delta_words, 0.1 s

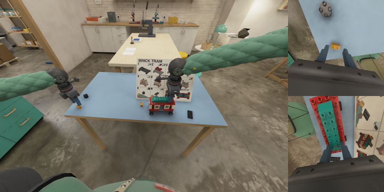R 160 425 427, -1 100 0, 0 0 100, 30. L -463 489 449, 0 100 0, 89 0 -46, 45. Base. Head 6 43. Camera 540, 0 69 73, 100 0 0

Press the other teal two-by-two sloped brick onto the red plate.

R down 2 tipaway 0 close 10 L left 2 down 23 near 1 ccw 1 tipright 1 B500500500
